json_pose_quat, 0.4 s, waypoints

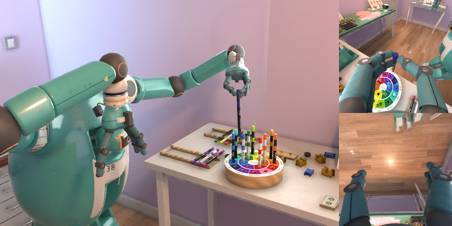R 303 -189 334, 0 -1 -100, 18 98 -1, 126, tips 0 -75 146, 12 74 147, -12 74 147. L 419 420 348, 30 -84 -45, -94 -33 -1, 5, tips 0 12 146, 12 -12 147, -12 -9 146. Base. Camera 829 -924 764, -44 84 -33, 89 45 -5
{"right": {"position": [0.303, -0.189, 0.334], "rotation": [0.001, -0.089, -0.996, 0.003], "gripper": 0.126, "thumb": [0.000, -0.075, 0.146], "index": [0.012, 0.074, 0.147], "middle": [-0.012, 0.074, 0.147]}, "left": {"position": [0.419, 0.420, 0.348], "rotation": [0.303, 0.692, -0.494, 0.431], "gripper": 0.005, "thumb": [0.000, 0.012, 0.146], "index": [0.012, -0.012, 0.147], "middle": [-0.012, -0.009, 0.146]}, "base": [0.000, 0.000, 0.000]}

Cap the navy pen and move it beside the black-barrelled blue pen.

{"right": {"position": [0.302, -0.189, 0.334], "rotation": [0.002, -0.088, -0.996, 0.003]}, "left": {"position": [0.421, 0.402, 0.273], "rotation": [0.337, 0.652, -0.535, 0.418], "gripper": 0.000, "thumb": [0.000, 0.008, 0.144], "index": [0.012, -0.008, 0.145], "middle": [-0.012, -0.007, 0.145]}}
